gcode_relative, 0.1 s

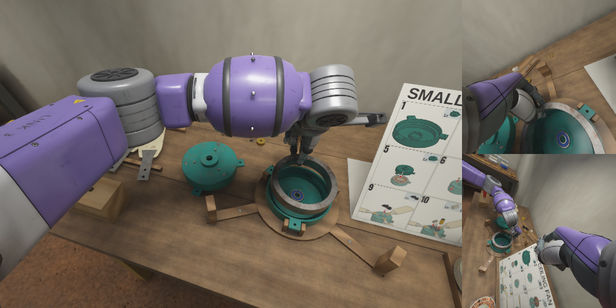R 461 -330 453, 0 1 -100, 61 79 1, 0, tips 33 78 94, 28 106 124, 6 40 64, -10 38 58. L 540 -30 92, -16 -5 -99, -95 -26 17, 5, tips 15 -35 124, 24 -54 125, 6 -55 125, -10 -43 56. Base. Head 17 49. Camera 169 23 488, 63 19 -75, 29 -96 0

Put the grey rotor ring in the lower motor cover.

T2 G91 G1 X-0.3 Y-0.1 Z-2.9 A0.9 B-1.2 C0.0 S0.0
